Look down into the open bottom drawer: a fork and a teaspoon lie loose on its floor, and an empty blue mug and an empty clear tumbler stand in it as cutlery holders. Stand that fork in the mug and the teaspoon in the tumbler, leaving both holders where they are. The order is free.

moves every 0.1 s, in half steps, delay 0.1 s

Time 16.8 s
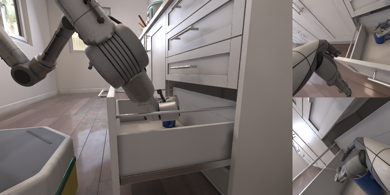C510 R521540444456520588586482547010t517532622i518570623m507546579r489543571e483492325 L441493434500600500445500416104t509510633i525388635m507387635r489387631e362499418

R509472478
hold
hold
Ri500499500
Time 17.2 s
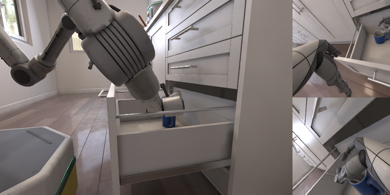C510 R524534439456519588586482547012t516531622i518571623m506547580r489543571e485490318 L441493434500600500445500416104t509510633i525388635m507387635r489387631e361499418

hold
Rt499497503i499504505
Rt497486510i498517511
Rt494471512i497532511
Rt494466508i499534505
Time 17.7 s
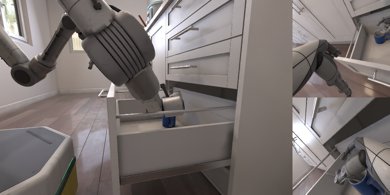C510 R524534439456519588586482547026t514523629i516583632m506547580r489543571e485490318 L441493434500600500445500416104t509510633i525388635m507387635r489387631e362499418

R500496498t495473501i501522500
Ri502509498
hold
Rt500498499
